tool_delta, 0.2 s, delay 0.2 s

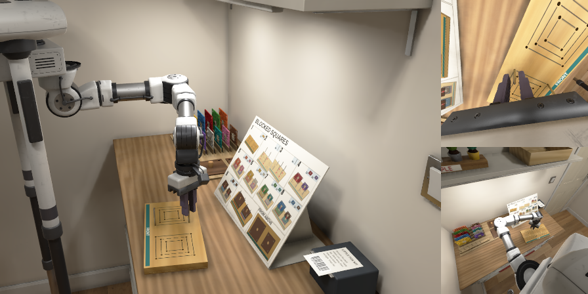R -93 635 1063, 0 100 0, -67 0 -74, 18. Base. Camera 702, 0 38 92, 100 0 0

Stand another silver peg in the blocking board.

R500500492 B500500500
